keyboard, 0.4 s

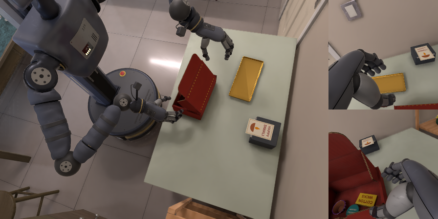R -105 891 346, 63 61 47, 61 -2 -79, 68, tips 15 5 125, 21 88 126, 4 88 125, -12 88 121, -27 87 110. L 77 749 478, 13 92 -38, -98 19 12, 56, tips 15 -11 124, 21 -82 125, 4 -82 125, -12 -83 121, -27 -84 110. Base. Camera 989, -15 93 34, 99 16 0

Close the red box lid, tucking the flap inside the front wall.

R> d25 f2 s16 i1 q9 j5 x1 L> a48 r13 s59 i14 e9 j2 x1
